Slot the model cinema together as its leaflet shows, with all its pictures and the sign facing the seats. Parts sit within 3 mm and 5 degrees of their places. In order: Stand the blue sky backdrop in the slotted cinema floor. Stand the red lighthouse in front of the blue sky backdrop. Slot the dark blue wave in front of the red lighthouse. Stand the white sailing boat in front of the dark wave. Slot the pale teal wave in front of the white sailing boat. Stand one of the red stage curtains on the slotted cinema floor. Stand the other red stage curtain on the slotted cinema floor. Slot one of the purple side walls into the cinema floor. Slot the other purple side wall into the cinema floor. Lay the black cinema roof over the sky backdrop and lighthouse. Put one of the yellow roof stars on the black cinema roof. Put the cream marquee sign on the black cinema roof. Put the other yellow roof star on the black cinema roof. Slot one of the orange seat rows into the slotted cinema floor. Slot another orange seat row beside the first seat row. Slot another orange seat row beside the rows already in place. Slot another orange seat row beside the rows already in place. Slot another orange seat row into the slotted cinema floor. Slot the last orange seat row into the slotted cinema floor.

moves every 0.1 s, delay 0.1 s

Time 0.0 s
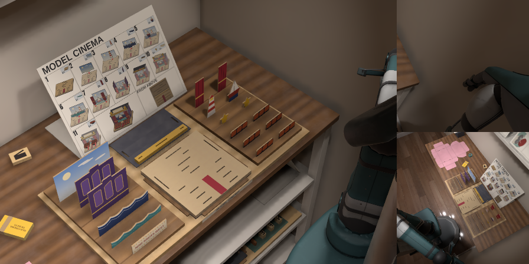C547 R622793555499600500535500594096t515488623i521606624m504606625e587714447

hold
B500500502
B500500507
B499500515
B499500523
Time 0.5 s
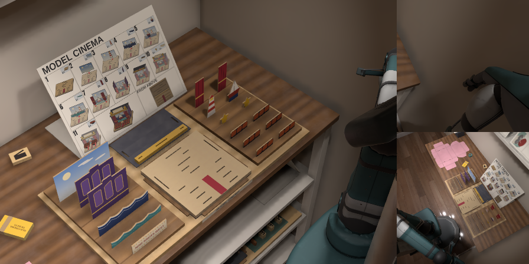C547 R621793555499600500534500594096t515488623i521606624m504606625e587714447

R500500500 B499500530
B499500537
B498500544
B498500551
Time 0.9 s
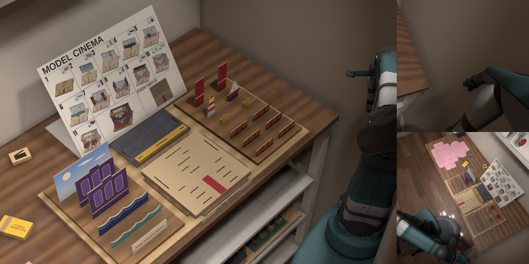C547 R612793556499600500525500597096t515488623i521606624m504606625e588714446

B498500557
R499500500 B497500563
B497500568
B497500572
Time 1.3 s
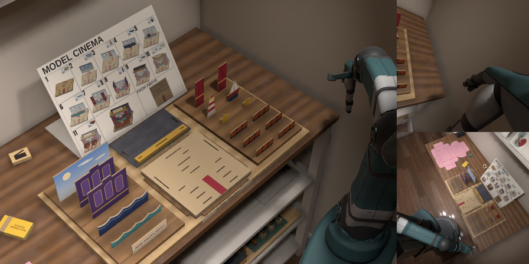C547 R595793555499600500508500600096t515488623i521606624m504606625e590714442

B497500576
B497500580
B497500584
R499500500 B496500586
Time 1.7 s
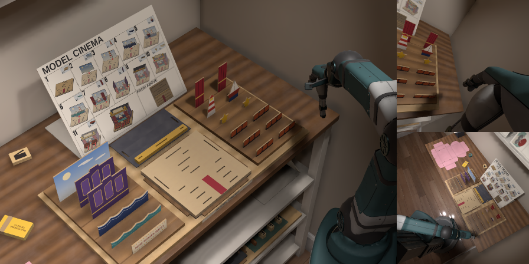C547 R571793549499600500483500599096t515488623i521606624m504606625e595714438

B496500587
B496500588
B497500589
B497500589
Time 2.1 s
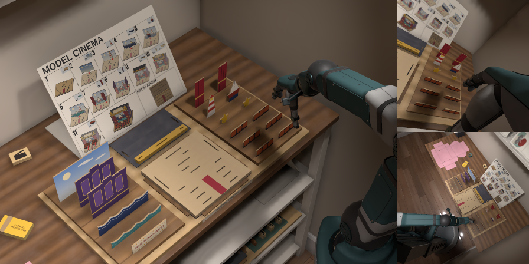C547 R552793539499600500462500592096t515488623i521606624m504606625e599714436

B496500588
B496500586
B496500584
B497500581
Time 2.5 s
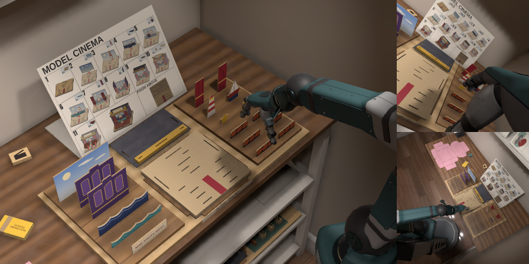C547 R534793522499600500440500580096t515488623i521606624m504606625e605714435

B497500577
B497500572
B497500568
B497500563
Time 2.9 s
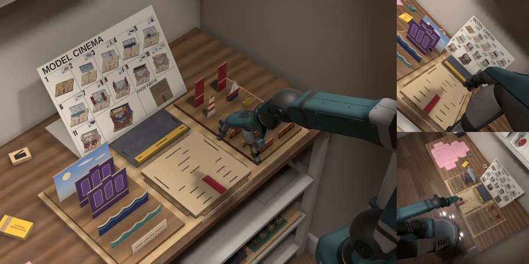C547 R521793504500600499424500565096t515488623i521606624m504606625e610714434

B498500557
R500500500 B498500551
B498500544
B498500537
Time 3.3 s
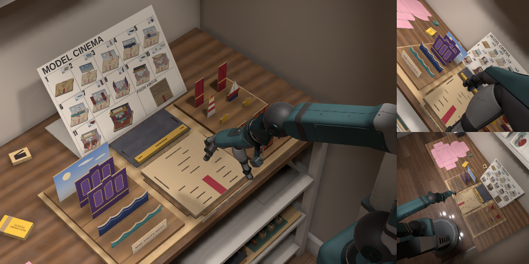C547 R515793490500600499415500552096t515488623i521606624m504606625e614714435

B499500530
R500500500 B499500523
B499500515
R500500501 B499500507
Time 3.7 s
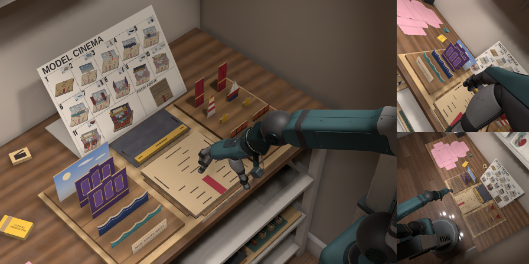C547 R513793482500600500411500545096t515488623i521606624m504606625e616714436

B505500502
B517500500
R499500499 B533500499
B546500498
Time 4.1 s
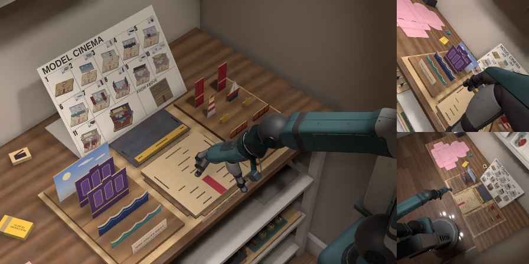C547 R510793479500600499410500544096t515488623i521606624m504606625e614714434

B556500498
B560500498
B560500499
B555500499
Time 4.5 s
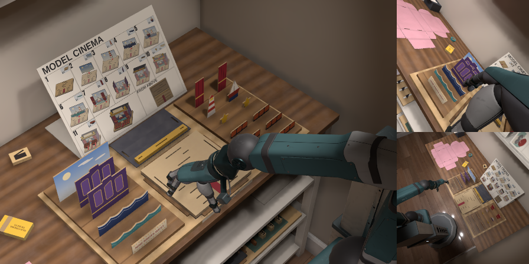C547 R490793461500600500410500544096t515488623i521606624m504606625e594714415

B545500500
B531500500
B516500500
hold
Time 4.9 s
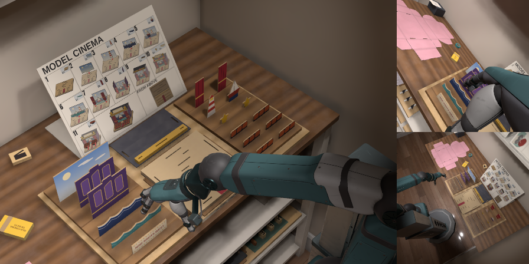C547 R480793452500600500410500545096t515488623i521606624m504606625e583714406

hold
hold
hold
hold
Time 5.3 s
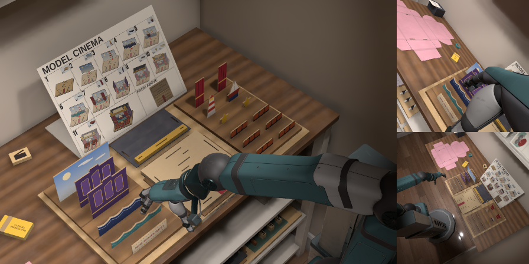C547 R480793452500600500410500545096t515488623i521606624m504606625e583714406

hold
hold
Ri498500500m500487500
Ri496500500m500461491
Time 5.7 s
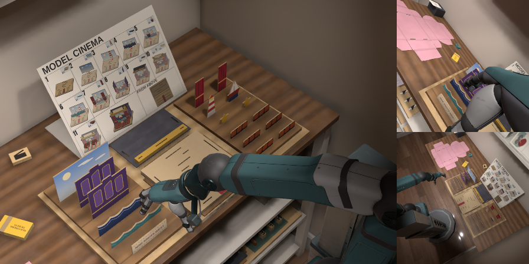C547 R480793452500600500410500544096t515488623i521606624m504606625e583714406

Ri495500500m501443468
Rm502453453
Ri498500500m502476459
hold
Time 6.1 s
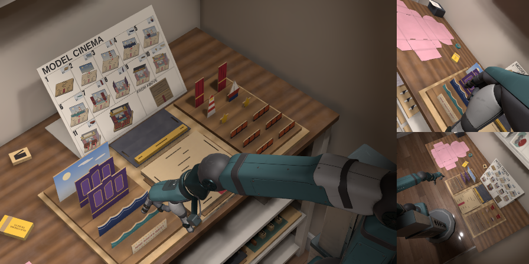C547 R480793452500600500410500544071t515488623i516604624m506544582e583714406

hold
hold
R493501508500502500500t500509501i499491501
R485502516500503501500t500511501i499489501
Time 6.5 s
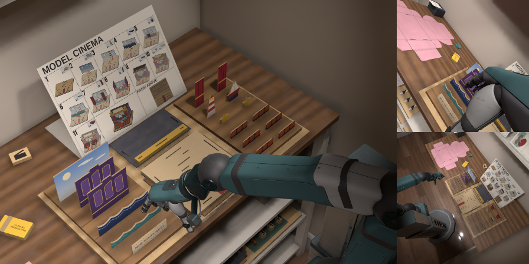C547 R480793452500600500410500545071t515488623i516605624m506543575e583714406

R475504526499505501500t500514501i500487501
R469505532499506502500t500513500i500487500
R464506537499507503500t500512500i500487500
R463506539499507503500t500513500i500488500
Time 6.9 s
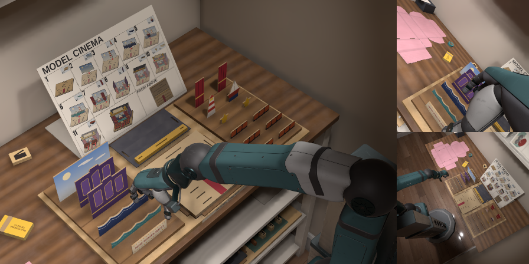C547 R469794463498600498414499551046t515505624i515588625m506543574e572713411

R464505541500506503500t500513500i500488500
R464505541500506503500t500511500i500488500
R465505540500506503500t500509500i500488500
R465505540499506503500t500509500i500488500
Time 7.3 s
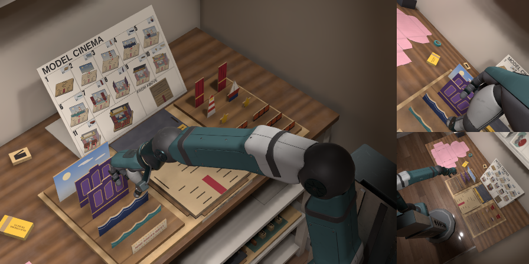C547 R453797479495600497419497559024t515519624i515573625m506543574e554714422

R464505541499506503500t500509500i500495500
R464505541500505503500t500510500i500495500
R464506541500505503500t500502499i500496499m500500499
R465506540500505503500t500502499i501492499m500500497
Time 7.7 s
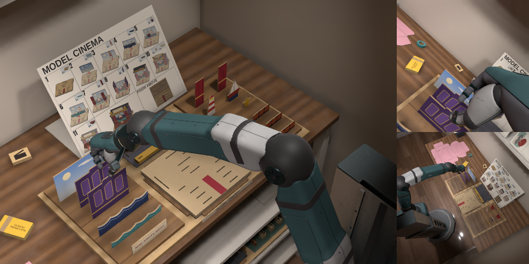C547 R438799495491600496424496565009t515529625i515564626m506543574e538720433

R465506540500505503500i500499500m500501500
R467506538500505504500t500505499i500497499m500500499
R474505531500504503500t500502501i500502501m500500502
R481504522t500500501i500498500m500500501
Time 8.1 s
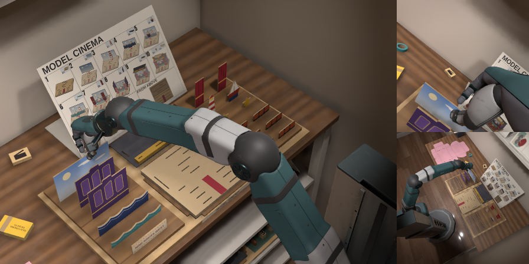C547 R424802511487599495429494570005t515531623i516560625m506544573e525731444

R490501512501501502500t500501500i500497500m500500498
Rt500501500i500501500m500500501
Rm500500501
R501499500500500500500
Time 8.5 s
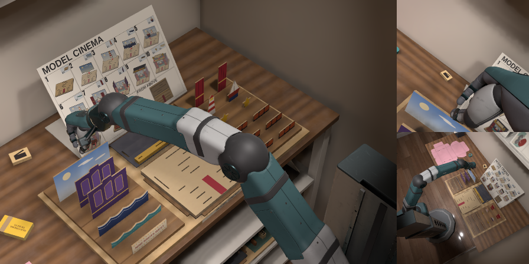C547 R420802515486599496430493571004t515532624i516560625m507543574e520736448

hold
R500500500
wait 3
R500500500e499496501
Re499494501
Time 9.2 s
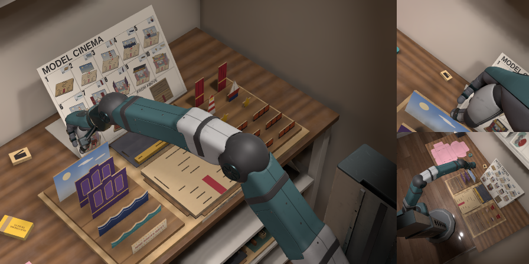C547 R420802515486599496430493571005t515532624i516561625m507544574e520736448

Re498492501
Re498492501
R500501500e498491501
Re498490502
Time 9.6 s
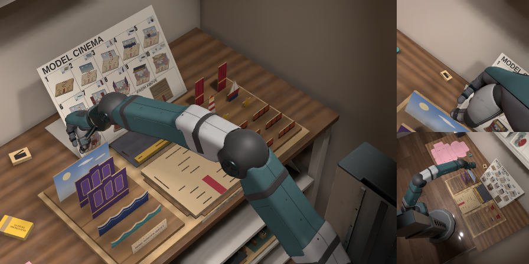C547 R420802515486599496430493571005t515532624i516561625m507544574e520733449

Re497489502
Re497487502
Re497487502
Re497486503
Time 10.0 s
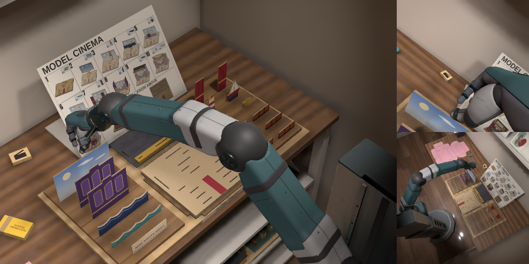C547 R420802515486599496430493571005t515532624i516561625m507544574e519729450

Re496485503
Re496484503
Re495485503
Re495485503
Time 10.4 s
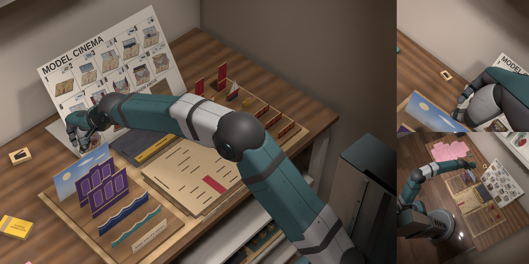C547 R420802515486599496430493571005t515532624i516561625m507544574e517723451

Re495485504
Re495485504
Re495486504
Re495487504
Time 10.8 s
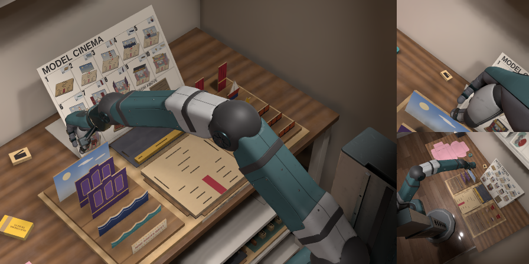C547 R420802515486599496430493571005t515532624i516561625m507544574e515716452

Re495487504
Re495487504
Re495487504
Re495488504
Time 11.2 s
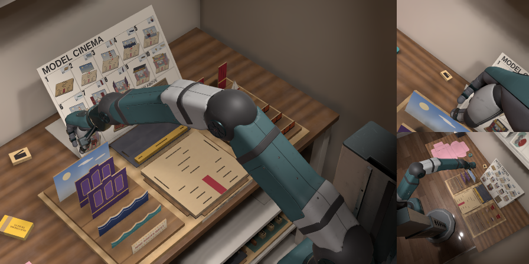C547 R420802515486599496430493571005t515532624i516561625m507544574e513711454

Re495488504
Re495488504
Re494488504
Re494489504
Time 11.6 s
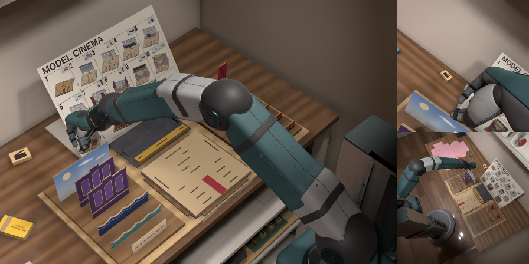C547 R420802515486599496430493571005t515532624i516561625m507544574e510705456

Re495489504
Re495490504
Re495490504
Re495491504
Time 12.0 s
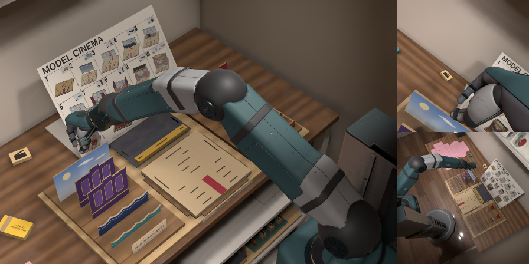C547 R420802515486599496430493571005t515532624i516561625m507544574e508702457

Re496492503
R500499500e497494502
Re498495502
Re498495502
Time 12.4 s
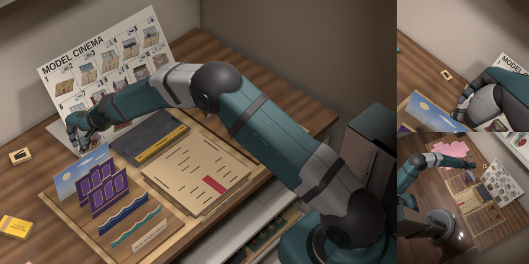C547 R420802515486599496430493571005t515532624i516561625m507544574e506699459

hold
Re499497501
hold
R500498500
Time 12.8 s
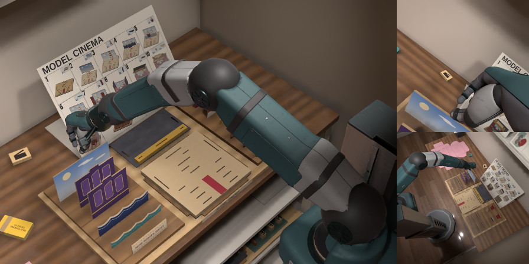C547 R420802515486599496430493571005t515532624i516561625m507544574e505698459

hold
hold
hold
R500509500
R500520501
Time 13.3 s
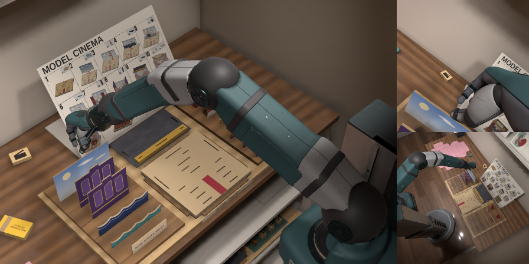C547 R420802515486599496430493571005t515532624i516561625m507544574e505697459

R500528501
R499528502t500504500i500495500
R500522501
R501514500t500504500
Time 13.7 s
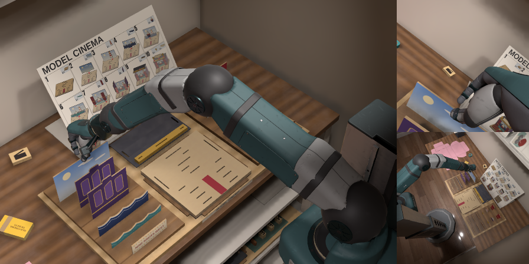C547 R420812516486599496430493571004t515533624i516561625m507544574e503704461

Rt500504500i501495500
R500502500t500504500i501495500
R500500500t500504500i501495500
Ri500498500
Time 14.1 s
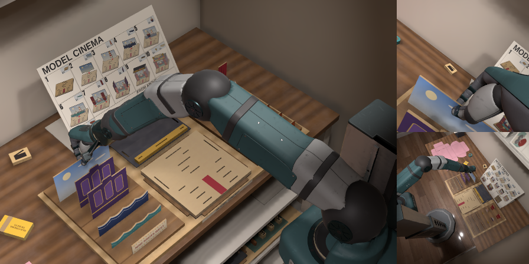C547 R420816516486599496430493571000t516538624i516555626m507544574e502707462

Rt500503499i501495498m500500499
Rt500507497i501491496m500500497
R500499500t500509496i501491496
R500492500t501510496i501495497m500500497
